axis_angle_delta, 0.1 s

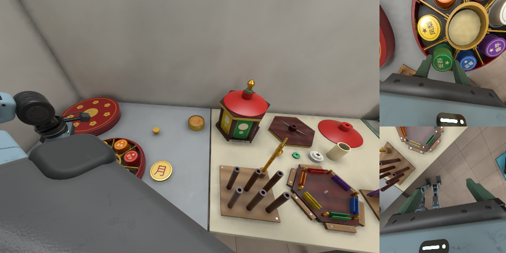R 389 -290 282, 1 1 -100, 0 -100 -1, 110. L 196 545 86, 1 0 -100, -57 -82 -1, 50. Base. Head 34 46. Camera 167 45 541, 57 39 -72, 56 -83 0

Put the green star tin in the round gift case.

right position: 0.0 0.0 0.0
left position: -0.4 0.1 -1.2; rotation: 0.11 0.99 0.01 0.2; gripper: 3.9
base: 0.0 0.0 0.0
head: -0.1 0.0
